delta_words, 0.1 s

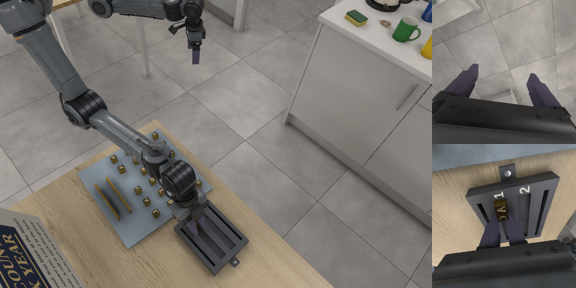R 10 885 350, 26 94 -23, 72 -3 69, 19. L -34 858 1102, 0 100 0, -23 0 97, 94. Base. Camera 932, 6 80 59, 100 -7 0

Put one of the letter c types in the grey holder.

R left 1 down 4 away 2 tipnear 1 tipleft 1 close 8 L right 0 B500500500
